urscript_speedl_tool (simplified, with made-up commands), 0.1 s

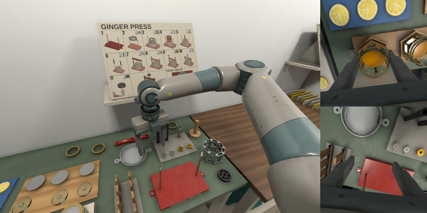R -34 445 374, 0 100 0, 88 0 47, 93. L -655 537 23, 0 100 1, 94 0 35, 68. Base. Head -20 32. Camera 603, 0 54 84, 100 0 0

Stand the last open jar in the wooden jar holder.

right: speedl(in_tool([0.000, 0.000, 0.000, 0.00, 0.00, 0.00]), a=5)
right: rq_move(70)
left: speedl(in_tool([-0.006, -0.003, 0.026, 0.00, 0.00, 0.00]), a=5)
left: rq_move(136)
set_base([0.000, 0.000, 0.00])
set_head([0.00, 0.00])
